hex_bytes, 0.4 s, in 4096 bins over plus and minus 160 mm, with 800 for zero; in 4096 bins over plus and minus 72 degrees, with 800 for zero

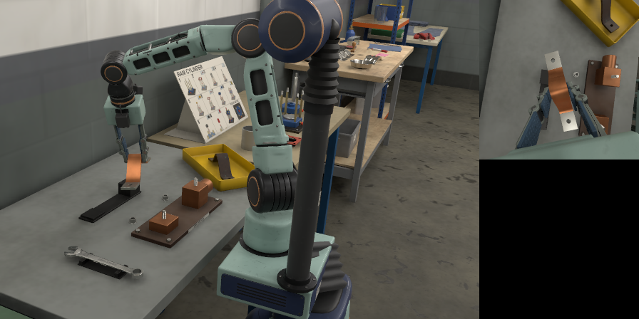R -263 553 1384, 11 95 30, 99 -10 -3, 38. Base. Camera 704, 2 37 93, 100 -7 0

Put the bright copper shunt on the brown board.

69D8AE7977C38729B8CB1800800800
